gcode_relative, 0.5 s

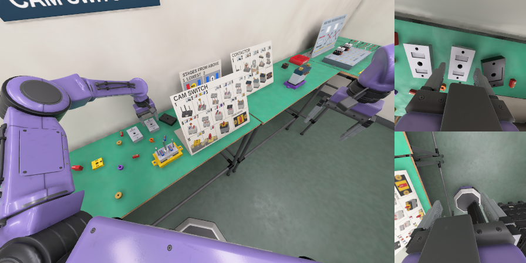R 480 -360 258, 0 0 -100, -64 -76 0, 94. L 596 362 49, 0 0 -100, 70 -72 0, 69. Base. Camera 126 13 586, 63 10 -77, 16 -99 0

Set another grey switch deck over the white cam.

T2 G91 G1 X-0.7 Y-0.2 Z-16.2
